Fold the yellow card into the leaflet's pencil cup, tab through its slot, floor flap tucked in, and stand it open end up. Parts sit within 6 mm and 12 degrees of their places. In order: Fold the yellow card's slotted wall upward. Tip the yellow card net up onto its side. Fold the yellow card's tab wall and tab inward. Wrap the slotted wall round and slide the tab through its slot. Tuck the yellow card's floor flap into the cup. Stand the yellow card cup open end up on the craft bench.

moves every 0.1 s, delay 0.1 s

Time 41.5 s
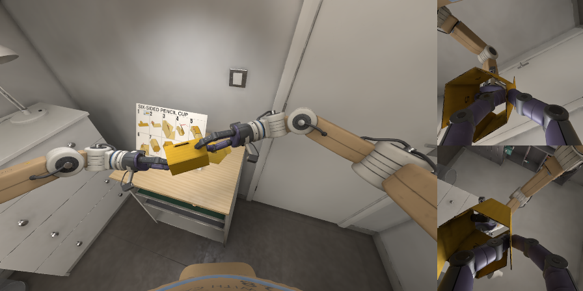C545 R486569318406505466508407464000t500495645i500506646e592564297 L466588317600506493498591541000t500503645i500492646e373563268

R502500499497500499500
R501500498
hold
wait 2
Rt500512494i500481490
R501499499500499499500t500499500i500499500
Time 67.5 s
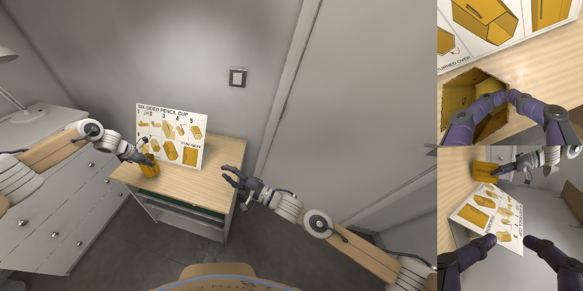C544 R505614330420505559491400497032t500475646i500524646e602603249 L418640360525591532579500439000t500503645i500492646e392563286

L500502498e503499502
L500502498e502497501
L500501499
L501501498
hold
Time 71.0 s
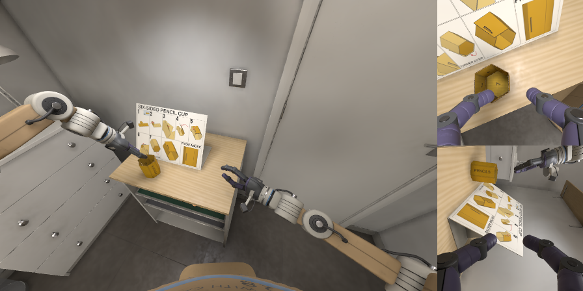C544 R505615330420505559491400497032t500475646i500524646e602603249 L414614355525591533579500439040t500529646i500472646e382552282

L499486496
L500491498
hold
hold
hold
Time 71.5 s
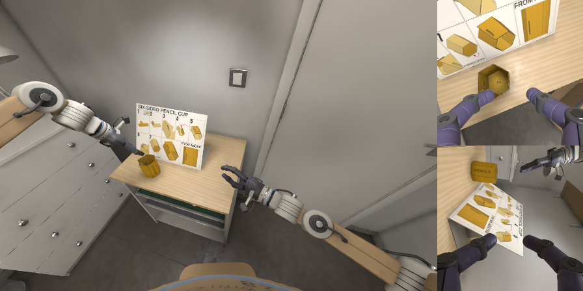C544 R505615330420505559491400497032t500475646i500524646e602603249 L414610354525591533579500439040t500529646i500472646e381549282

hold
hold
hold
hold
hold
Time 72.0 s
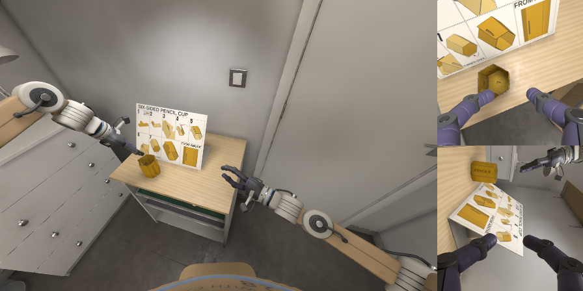C544 R505615330420505559491400497032t500475646i500524646e602603249 L414610354525591532579500439040t500529646i500472646e381549282

hold
hold
hold
hold
hold
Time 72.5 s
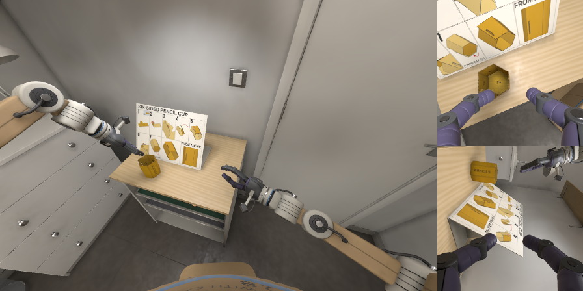C544 R505615330420505559491400497032t500475646i500524646e602603249 L414610354525591532579500439040t500529646i500472646e381549282

done
